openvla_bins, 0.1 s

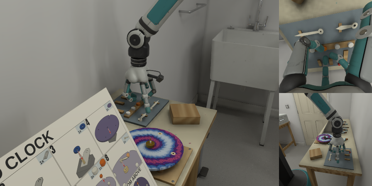R -4 27 1053, -1 90 44, -100 -1 1, 21, tips 0 -19 132, 113 -37 129, 11 15 132, -11 15 132, -108 -35 134. Base. Camera 524, 1 -90 -43

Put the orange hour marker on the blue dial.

128 129 130 128 128 128 35 128 128 128 128 128 128 128 128 128 128 128 128 128 128 128 128 128 128
